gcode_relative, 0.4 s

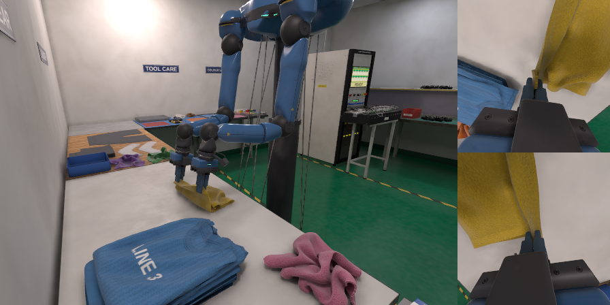R 481 -61 847, 20 1 -98, 98 7 20, 7. L 474 151 879, 22 2 -98, -96 -17 -22, 7. Base. Camera 830 895 1278, -52 -80 -29, -84 55 -1

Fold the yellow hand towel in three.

T1 G91 G1 X-25.6 Y-1.5 Z-4.6 A0.3 B-3.4 C0.0 S5.1
T2 G91 G1 X-41.1 Y-2.8 Z-6.9 A1.8 B-3.1 C-5.3 S6.4
